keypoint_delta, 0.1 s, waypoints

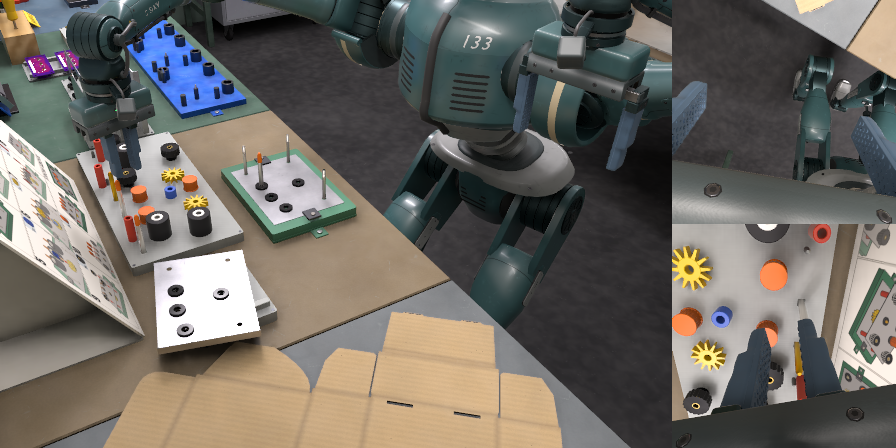R -329 545 887, 1 100 0, -70 1 -72, 22. L 269 373 669, 0 100 0, -70 0 71, 110. Base. Camera 657, 0 60 80, 100 0 0

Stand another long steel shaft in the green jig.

R486501495499501497498500499 L500500499499500501499500501 B500500500
